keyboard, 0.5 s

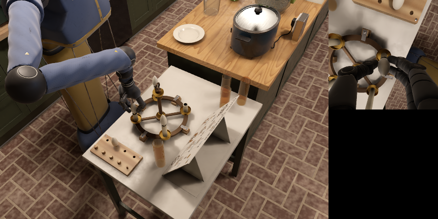R -231 1130 962, 1 100 0, -93 1 38, 23, tips 0 -24 177, 15 21 178, -15 22 178. Base. Camera 1255, -5 77 64, 100 7 0

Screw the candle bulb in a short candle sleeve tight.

> a2 i1 e53 x17 thumb 0 6 -2 index 0 -5 -1 middle 0 -5 -1
